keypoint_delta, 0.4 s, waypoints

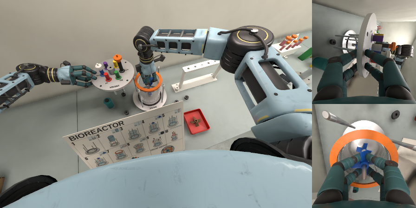R -39 466 396, 0 100 0, 49 0 -87, 3, tips 19 -9 130, 19 10 130, -19 11 130, -19 -9 130. L -302 418 380, 91 34 26, 32 -94 10, 6, tips 19 7 130, 19 -15 130, -19 -15 131, -19 7 130. Base. Camera 629, 0 88 48, 100 0 0

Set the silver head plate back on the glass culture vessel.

R500532498503500498499500506t500512494i500482491m500477487r500517492 L500498499498507500502496502t500480490i500540469m500542465r500468479 B500500500
